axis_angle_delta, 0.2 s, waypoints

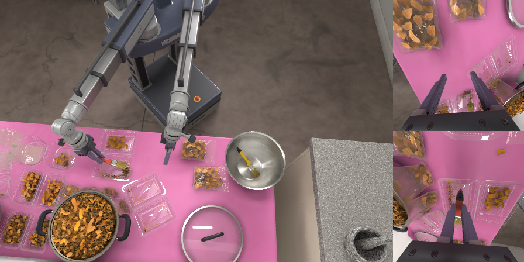R 417 -703 94, 34 10 -93, -62 77 -15, 13. L 590 -477 95, 7 -35 -93, 69 -66 30, 60. Camera 937 -632 1202, -29 27 -92, 65 76 2

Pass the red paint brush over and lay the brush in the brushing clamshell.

right position: -0.7 -1.2 -0.2; rotation: -0.26 0.87 -0.41 1.2; gripper: 0.0
left position: 0.4 0.5 0.0; rotation: 0.48 -0.88 0.00 3.2
